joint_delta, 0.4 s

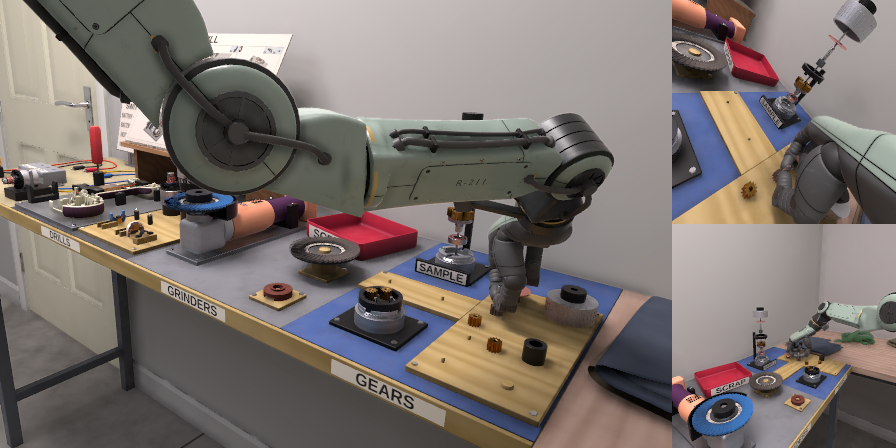R joints 41 34 58 33 -74 -65, 640 -331 13, 0 0 -100, 94 34 0, 0, tips 22 44 128, 25 66 130, 8 52 85, -13 49 75. Torso joints 745. Base. Camera -44 -458 324, 83 48 -30, 51 -86 5

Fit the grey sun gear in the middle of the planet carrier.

R500498523497483511500t501504498i501495498m500500495r500501496
